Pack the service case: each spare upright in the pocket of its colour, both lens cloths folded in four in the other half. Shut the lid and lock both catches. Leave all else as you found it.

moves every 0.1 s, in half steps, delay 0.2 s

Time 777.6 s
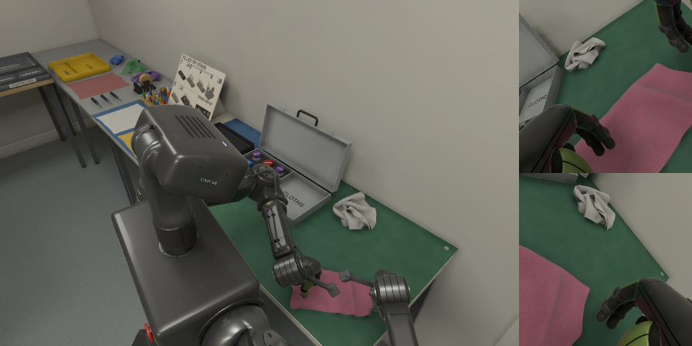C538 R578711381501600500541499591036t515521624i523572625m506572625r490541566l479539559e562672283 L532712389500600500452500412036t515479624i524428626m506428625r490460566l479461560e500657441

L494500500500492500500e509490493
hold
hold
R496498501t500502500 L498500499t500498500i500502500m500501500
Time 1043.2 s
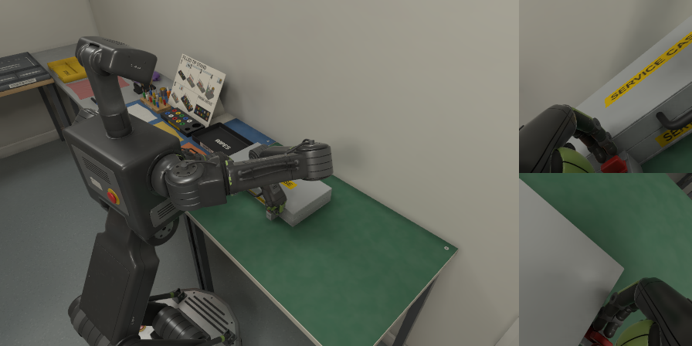C538 R508716479477594525566534433014t516533624i523561625m507561625r490543558l478541551e534627426 L465716526527593524430536439017t515469624i524437625m506437625r490460566l479461559e366676536

Rr500500502l500500503 L499496498
R498494494501502502500i500501500l500500502 L498490499
R498488494501504504500r500500502 L498484499m500498500
R497484497501506502500r500500502 L495478495m500500499
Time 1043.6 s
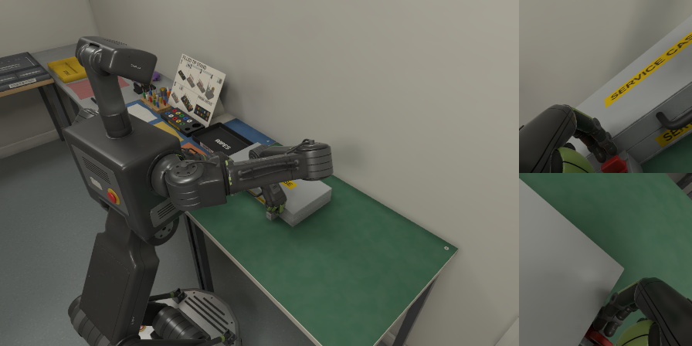C538 R508716479477594525566534432015t515532624i523561625m507562625r490542561l478540557e534627426 L465716526527593524430536439018t515469624i524437625m506436626r490460566l479461559e366676536

R498480499500506500500l501500501 L490474494m500502499
R498478499500504500500r500500502 L487474497500504500500
R496478499501504502500l500500501 L484476500500508500500m500502500
R496480499r500499501 L480478503500508500500m500501500
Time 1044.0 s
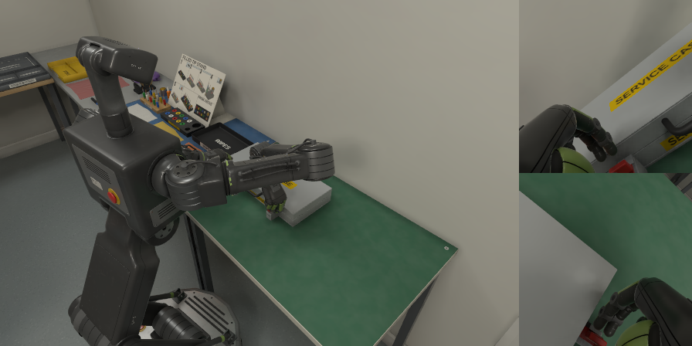C538 R508713478477594526562535430015t515532624i523562625m507562625r490542563l479540558e535626424 L464711525527593524430536439018t515469624i524437625m506436625r490460566l479461559e366675537

R496480499500500500500 L480480503500510500500
R494480500r500499501 L480480501500510500500
R494480500 L480482501502508499500
R496482499r500499501 L482484501501508498500
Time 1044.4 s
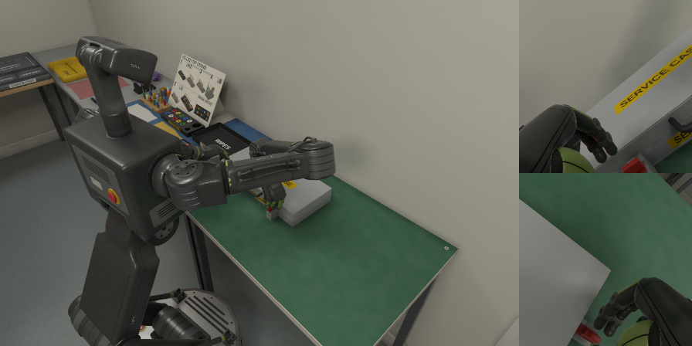C538 R508709478476594526561535429015t515532624i523562625m507562625r490541565l478540559e535624423 L460707526529593522426536444017t515469624i524437625m506437625r490460566l479461559e360671539

R496486499 L486486502499506498500
R496490499 L490488501500504500500
R498492499 L494492500500504500500
hold
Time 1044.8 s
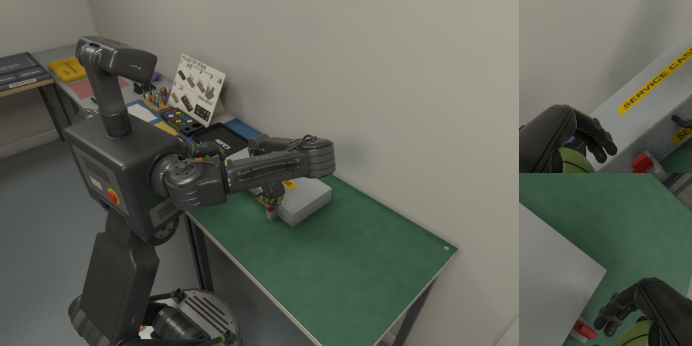C538 R507706478476594526561535429015t515532624i523562625m507562625r490540566l478540559e535623423 L457704526531593521423537448017t515469624i524437625m506437625r490460566l479461559e355667540

hold
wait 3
R499500498
hold
hold
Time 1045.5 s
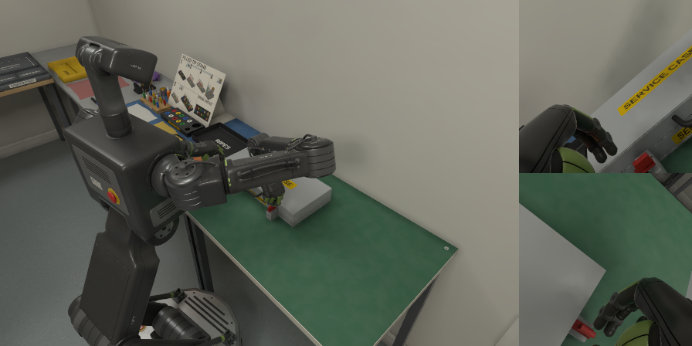C538 R507705478476594526561535429015t515532624i523562625m507562625r490540566l478540559e535622423 L457704526531593520422537449017t515469624i524437625m506437625r490460566l479461559e353666540

R500498500
hold
L499498498
Le497516490
Le491536474
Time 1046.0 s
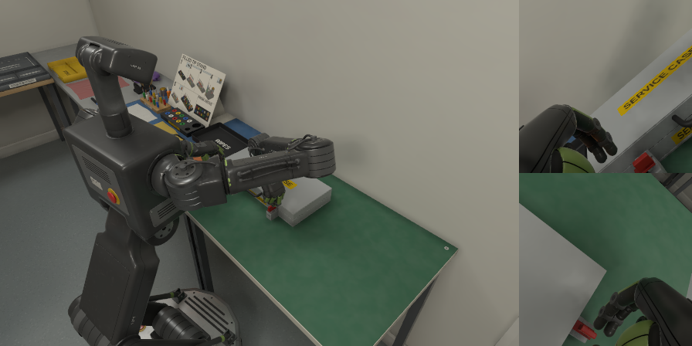C538 R507705478476594526561535429015t515532624i523562625m507562625r490540566l478540559e535622423 L457704526531593520422537449017t515469624i524437625m506437625r490460566l479461559e353666540

Le487548462
L499498498e488550458
Le490552455
R499498498 Le492552450
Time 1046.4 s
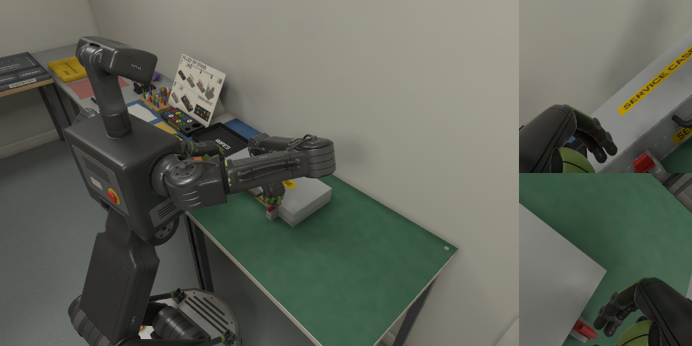C538 R507705478476594526561535429015t515532624i523562625m507562625r490540566l478540559e535622423 L457703526531593520422537449017t515469624i524437625m506437625r490460566l479461559e352672536

Le494552448
Le499550442
Le502550439
Le505548434
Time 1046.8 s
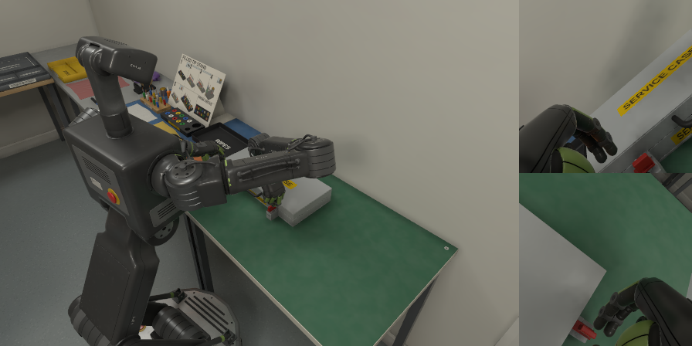C538 R507705478476594526561535429015t515532624i523562625m507562625r490540566l478540559e535622423 L457703526531593520422537449017t515469624i524437625m506437625r490460566l479461559e350683525

L499500496e510548431
Le513546428
Le518542424
Le524538421
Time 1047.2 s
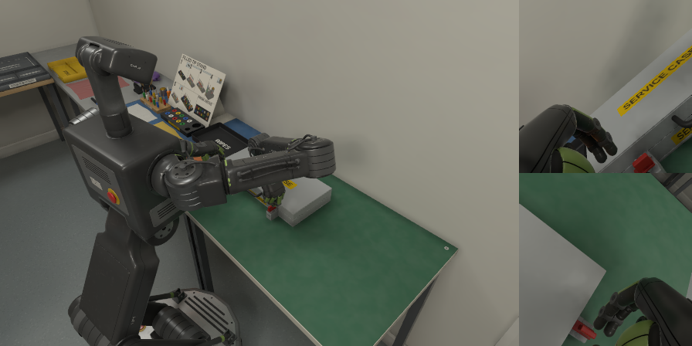C538 R507705478476594526561535429015t515532624i523562625m507562625r490540566l478540559e535622423 L457703526531593520423537449017t515469624i524437625m506437625r490460566l479461559e351694512

Le529534417
Rt500501500 Le530530421
R493498504500506500500i500499500m500499500 L492498502502504501500e513514457
R485498513500514500500 L485496506502508499500e487498499
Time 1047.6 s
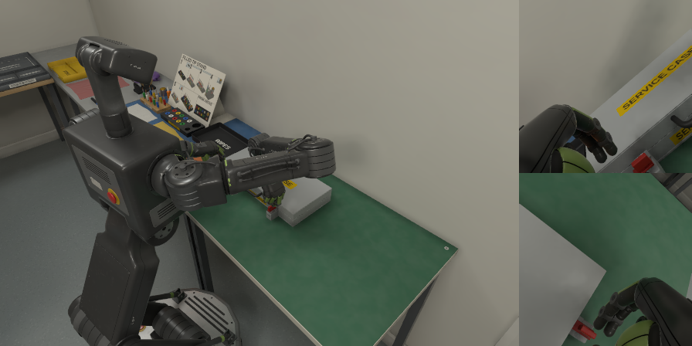C538 R507705478476594526561535429015t515532624i523562625m507562625r490540566l478540559e535622423 L457703526531593520423537448017t515469624i524437625m506437625r490460566l479461559e355702495

R477496523500520500500 L478492512500512500500e466486528
R473496528499524498500 L473492516499516498500e457478539
R469496531499528498500 L469492517499518498500
R467496532500532500500 L469494515500520500500
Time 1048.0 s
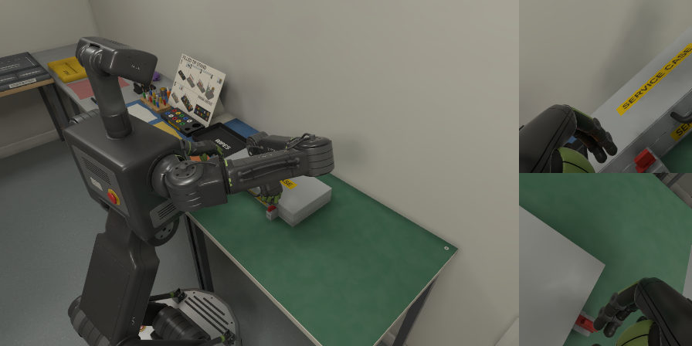C538 R505705481479593528555535424014t515533624i523561625m507561625r490540566l478540559e534623427 L455703527532593519420537453017t515469624i524437625m506437625r490460566l479461559e354703492

R467494532500532500500 L469490515500520500500
R469496531500530500500 L469490515499520498500
R469496531500530500500 L469490515499520498500
R467496532500532500500 L471492516499520498500
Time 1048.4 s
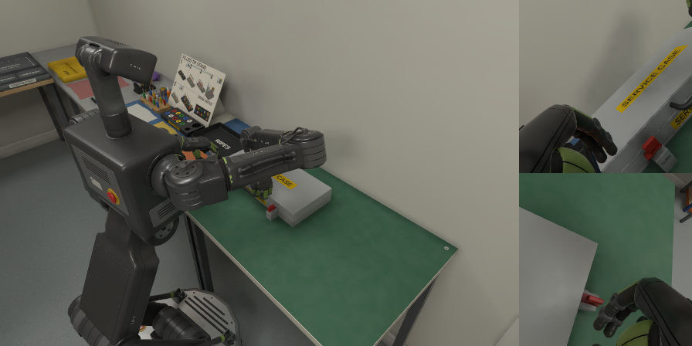C538 R498705488486594532537535414014t515533624i523561625m507561625r490540566l478540559e531624436 L448702531535593514414538465017t515469624i524437625m506437625r490460566l479461559e342696501

R468496534502532499500 L471492514499520498500
R470496533502530499500 L469492515500520500500
R469496531500530500500e479500535 L469490515500520500500
R469496531500530500500 L471490514501520498500
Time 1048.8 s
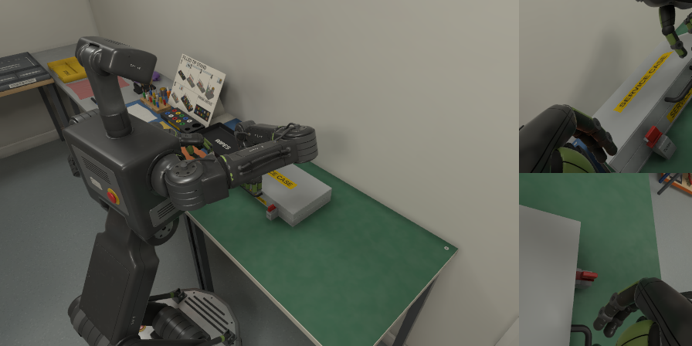C538 R492704495494594534516534407014t515533624i523561625m507561625r490540566l478540559e527626444 L442700534538592508411539478017t515469624i524437625m506437625r490460566l479461559e331685510

R470498533499530498500 L471490514499520498500
R471502531500530500500 L473490514499520498500
R471506531502532499500 L471490514500520500500
R473506530502532499500 L471492514500520500500
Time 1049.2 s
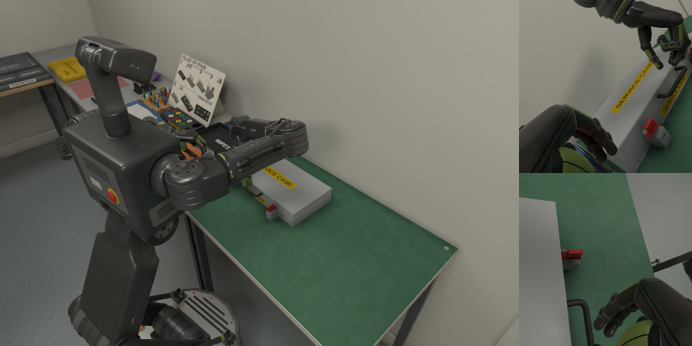C538 R486704502501594534497534406014t515533624i523561625m507561625r490540566l478540559e521627452 L436699538539592504409540490017t515469624i524437625m506437625r490460566l479461559e322671517

R471506531502530499500 L473492514500520500500
R472506533502530499500 L473492514499520498500
R472506533502530499500 L470490512499520498500
R471506531502530501500 L470490512500520500500
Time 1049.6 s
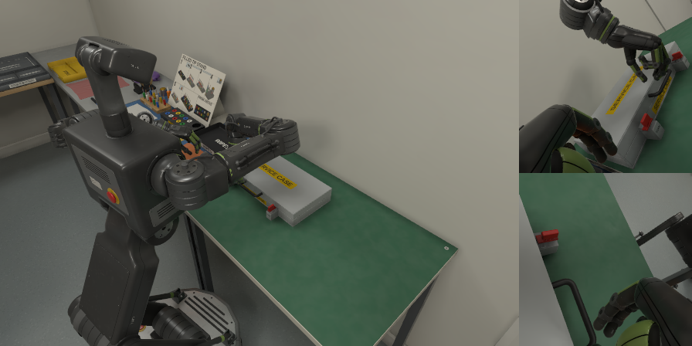C538 R480705509509594532475534409014t515533624i523561625m507561625r490540566l478540559e516630459 L430697541540592498408540503017t515469624i524437625m506437625r490460566l479461559e318661520

R471506531502530501500 L473490514500520500500
R474506532500530500500 L473490514500520500500
R474506532500532500500 L471490514500520500500
R471506531502530499500 L471490514499520498500
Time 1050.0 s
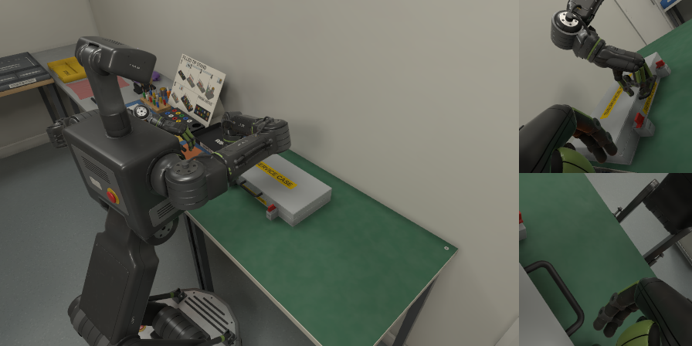C538 R473708517517594530453534419014t515533624i523561625m507561625r490540566l478540559e510632464 L423696545540591491411541518017t515469624i524437625m506437625r490460566l479461559e318661520

R474504528502526499500 L474490511499518498500
R480502524502522499500 L479494508500516500500
R484502517502518499500e480518512 L485494506501512502500
R489502511502514499500e487520506 L488496503500508500500
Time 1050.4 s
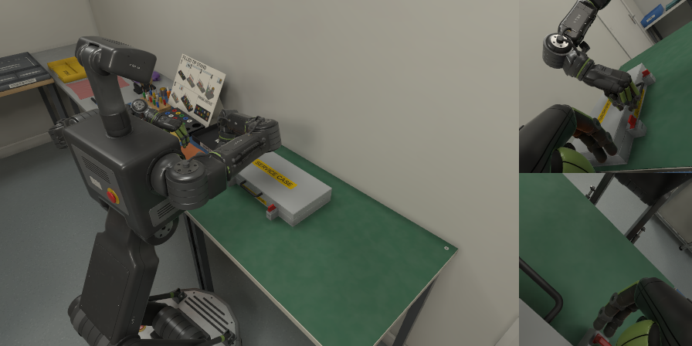C538 R467709524523594525436534431014t515533624i523561625m507561625r490540566l478540559e503635469 L417694548540591486415542531017t515469624i524437625m506437625r490460566l479461559e319662521

Re491514505 L494496502
hold
R499498498
hold
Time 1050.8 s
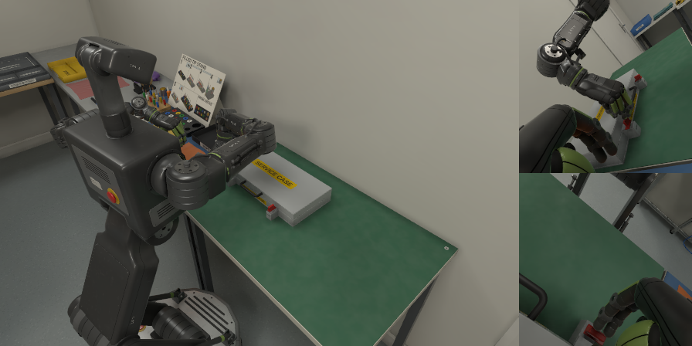C538 R465710528526594522430534438014t515533624i523561625m507561625r490540566l478540559e501638471 L414694550539590483417543536017t515469624i524437625m506437625r490460566l479461559e320662522

hold
hold
R501496496
L501496496
hold
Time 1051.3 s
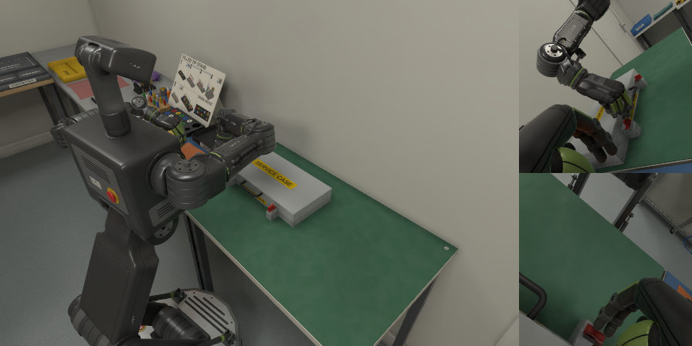C538 R465710528526594523430535438014t515533624i523561625m507561625r490540566l478540559e500638471 L414694550539590483417543536017t515469624i524437625m506437625r490460566l479461559e320662522

R501498496
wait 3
R499500498
R499504496e498516499
R499506496e496524499
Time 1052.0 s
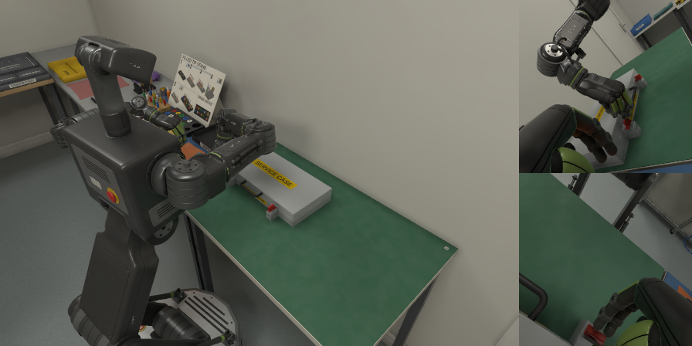C538 R465710527526594523430535438014t515533624i523561625m507561625r490540566l478540559e501638470 L414694550539590483417543536017t515469624i524437625m506437625r490460566l479461559e320662522

R499506496e496522499
R499506496e496516499
R499508496501500502500e496518499
R499508498e494520500
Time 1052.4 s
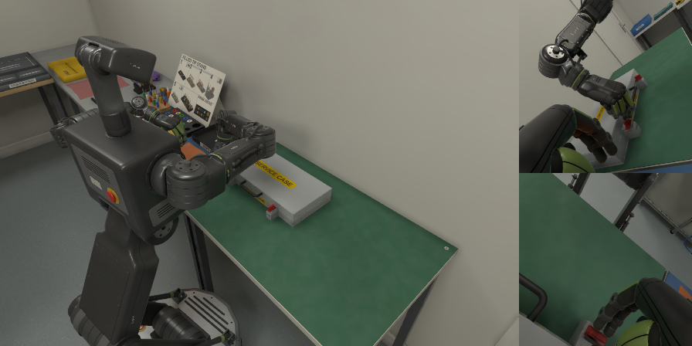C538 R465711527526594523430535438014t515533624i523561625m507561625r490540566l478540559e501641470 L414693550539590483417543536017t515469624i524437625m506437625r490460566l479461559e320662522

R499508496
R499508496500500500500
R501508496
R501508498
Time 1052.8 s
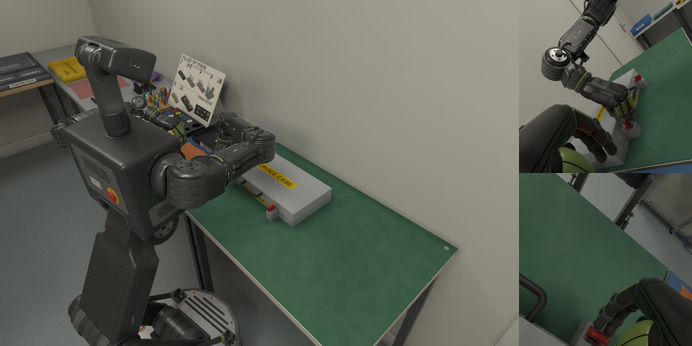C538 R464713527525594523429534438014t515533624i523561625m507561625r490540566l478540559e500645469 L414694550539590483417543536017t515469624i524437625m506437625r490460566l479461559e320662522

R501506498
R499506498
R499504498
R501504498
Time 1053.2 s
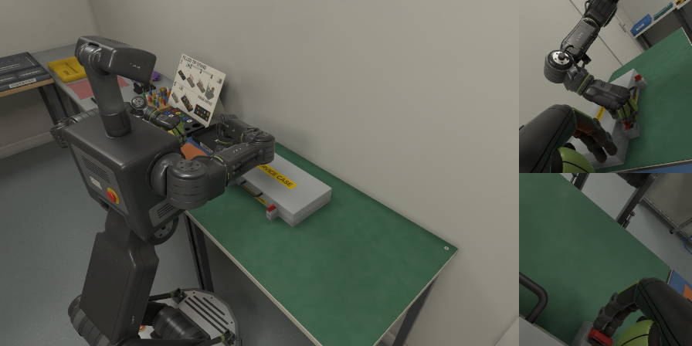C538 R465715527525594522429534438013t515533624i523561625m507561625r490540566l478540559e500646469 L414694550539590483417543536017t515469624i524437625m506437625r490460566l479461559e320662522

R501504498m500502502
Rm500503502
R502498499m500504503
Rm500505503
Rm500505503
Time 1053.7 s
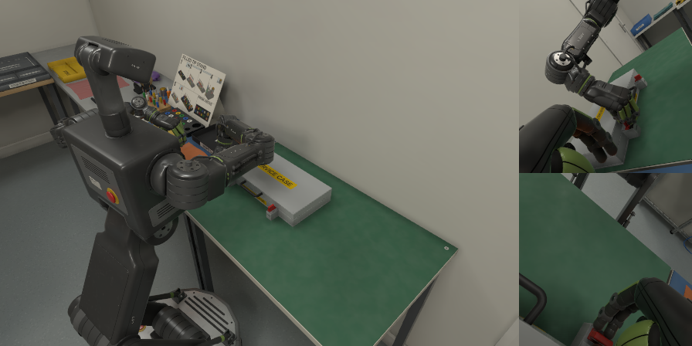C538 R464716527525594522429534438012t515533624i523561625m506558624r490540566l478540559e500646469 L414693549539590483417543536017t515469624i524437625m506437625r490460566l479461559e320662522

Rm500505502
Rm500506503
hold
Rt500505500i500495500m500497501
Rm500496501
Rt500505500i500495500m500501500
Rt500504499i500498499m500499499
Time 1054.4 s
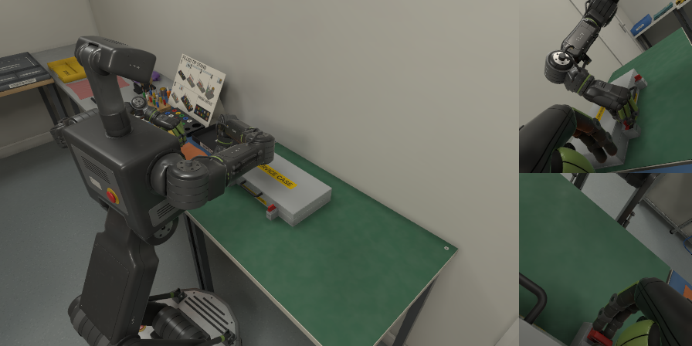C538 R464716527525594522429534438009t515535625i523559626m506558625r490540566l478540559e500646469 L414693549539590483417543536017t515469624i524437625m506437625r490460566l479461559e320662522

Rt501512496i499495498m500495498r500500498l501500499
Rt502519492i498491496m500491496r500500497l501500497
Rt502521492i498489496m499490496
Rr500500497l501500498
Rr500500497l500500498
